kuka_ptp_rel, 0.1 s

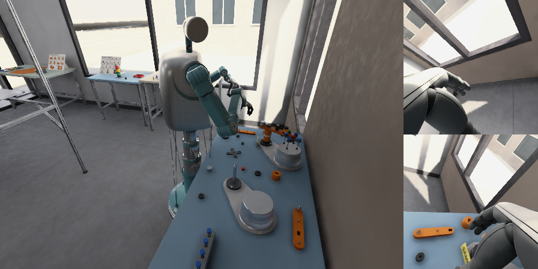R joints 26 15 -52 116 12 -83 46, 388 3 232, -5 17 -98, 96 28 0, 76, tips 15 2 125, 21 93 126, 4 93 125. L joints 8 30 7 113 23 -84 16, 448 387 254, 0 0 -100, -98 -20 0, 96, tips 15 12 123, 21 -106 124, 4 -106 125. Torso joints 465. Base. Camera -130 -1173 852, 15 84 -53, 98 -19 -3

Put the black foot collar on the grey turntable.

R: PTP_REL {A1 -1.74, A2 -0.02, A3 -1.08, A4 -2.05, A5 -0.02, A6 4.26, A7 -0.83}
R: GRIP(78.0)
L: PTP_REL {A1 -0.07, A2 0.01, A3 0.04, A4 -0.06, A5 0.04, A6 0.10, A7 -0.04}
